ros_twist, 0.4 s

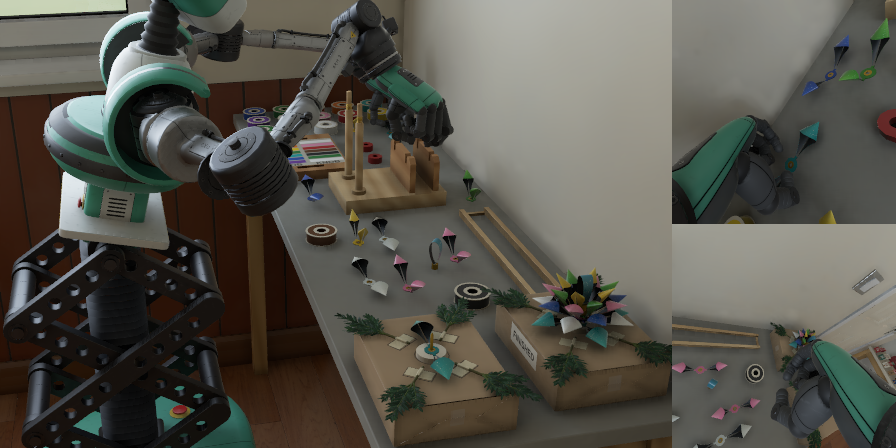R 472 -325 252, 0 0 -100, 80 -60 0, 5, tips 18 33 106, 18 61 108, 7 43 74, -10 40 66, -22 39 59. L 662 452 11, 3 -1 -100, -87 49 -3, 16, tips 17 -25 106, 17 -68 108, 6 -43 74, -10 -40 66, -21 -39 60. Base. Camera 14 -1685 774, 21 88 -42, 97 -23 0

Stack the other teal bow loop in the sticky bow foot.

right_twist: {linear: {x: 0.000, y: 0.000, z: 0.000}, angular: {x: 0.00, y: 0.00, z: 0.00}}
right_gripper: {position: 0.005}
right_thumb: {thumb_x: 0.000, thumb_y: 0.000, thumb_z: 0.000}
right_index: {index_x: 0.000, index_y: 0.000, index_z: 0.000}
right_middle: {middle_x: 0.000, middle_y: 0.000, middle_z: 0.000}
right_ring: {ring_x: 0.000, ring_y: 0.000, ring_z: 0.000}
right_little: {little_x: 0.000, little_y: 0.000, little_z: 0.000}
left_twist: {linear: {x: 0.000, y: -0.001, z: -0.038}, angular: {x: 0.00, y: 0.00, z: 0.00}}
left_gripper: {position: 0.016}
left_thumb: {thumb_x: 0.000, thumb_y: 0.000, thumb_z: 0.000}
left_index: {index_x: 0.000, index_y: 0.000, index_z: 0.000}
left_middle: {middle_x: 0.000, middle_y: 0.000, middle_z: 0.000}
left_ring: {ring_x: 0.000, ring_y: 0.000, ring_z: 0.000}
left_little: {little_x: 0.000, little_y: 0.000, little_z: 0.000}
cmd_vel: {linear: {x: 0.000, y: 0.000}, angular: {z: 0.000}}
